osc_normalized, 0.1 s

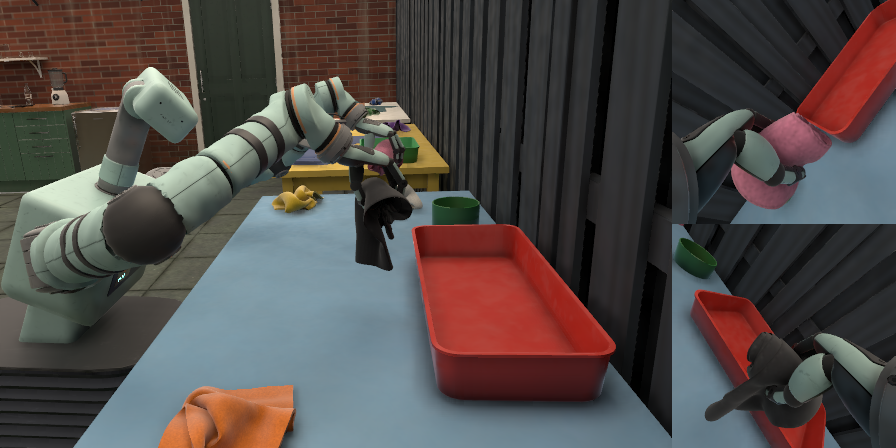R 662 -149 203, 20 6 -98, 94 26 21, 26, tips 13 20 104, 18 58 105, 3 58 105. L 690 211 201, 20 -5 -98, -95 25 -21, 29, tips 12 -13 104, 18 -55 105, 4 -55 105. Base. Camera 636 -1001 425, -5 96 -29, 100 4 -4

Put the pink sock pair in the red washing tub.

[0.000, 0.000, 0.000, 0.000, 0.000, 0.000, 0.41, 0.000, 0.000, 0.000, 0.000, 0.000, 0.000, 0.000, 0.000, 0.000, 0.000, 0.000, 0.000, 0.000, 0.000, 0.000, 0.36, 0.000, 0.000, 0.000, 0.000, 0.000, 0.000, 0.000, 0.000, 0.000, 0.000, 0.000, 0.000]
